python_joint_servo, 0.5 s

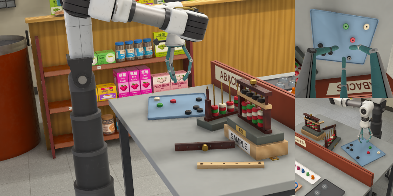R joints 71 5 -89 107 72 -95 46, 422 157 975, 0 -1 -100, 58 82 0, 43, tips 0 -28 199, 24 14 200, -24 14 200. Torso joints 485. Base. Camera -75 -1769 1468, 18 95 -28, 98 -20 -8
arm.servo_j([1.246, 0.094, -1.561, 1.861, 1.249, -1.652, 0.798])
arm.gripper.move(0.043)
arm.move_thumb(0.000, -0.028, 0.199)
arm.move_index(0.024, 0.014, 0.200)
arm.move_middle(-0.024, 0.014, 0.200)
torso.move(0.485)
base.move(0.000, 0.000, 0.000)

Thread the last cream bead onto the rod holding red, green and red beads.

arm.servo_j([1.138, -0.151, -1.696, 1.661, 1.135, -1.564, 0.772])
arm.move_index(0.024, 0.014, 0.199)
